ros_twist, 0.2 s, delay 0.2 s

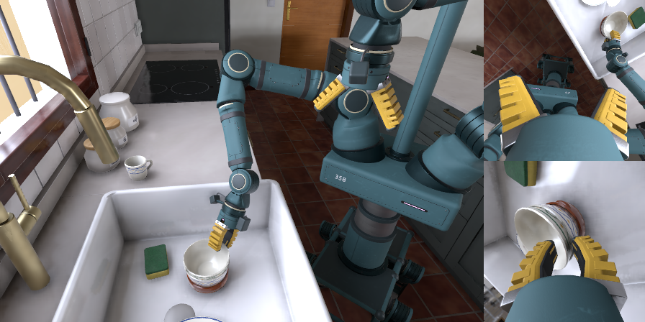R 544 -313 93, 55 -1 -84, -84 4 -55, 26. L 462 -51 538, 0 0 -100, 0 -100 0, 87. Camera 963 77 760, -66 -50 -55, -61 79 1

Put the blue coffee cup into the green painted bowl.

right_twist: {linear: {x: -0.027, y: -0.004, z: 0.093}, angular: {x: 0.00, y: 0.00, z: 0.00}}
right_gripper: {position: 0.024}
left_twist: {linear: {x: 0.000, y: 0.000, z: 0.000}, angular: {x: 0.00, y: 0.00, z: 0.00}}
left_gripper: {position: 0.087}
